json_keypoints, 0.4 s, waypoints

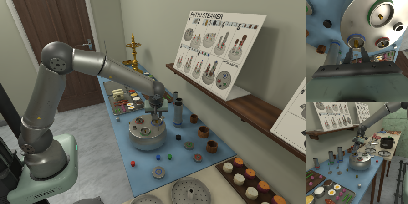R 581 16 987, 15 39 -91, -94 35 0, 24. Base. Camera 320 -647 1510, 30 80 -52, 93 -37 -4
{"arm": {"points": [562.9, -31.1, 1095.9, 601.2, 7.8, 986.8, 560.0, 23.2, 986.7]}, "base": [0.0, 0.0, 0.000]}

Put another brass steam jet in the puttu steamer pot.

{"arm": {"points": [566.3, 62.5, 1101.4, 604.1, 78.5, 985.3, 553.5, 101.4, 985.3]}, "base": [0.0, -0.2, 0.000]}
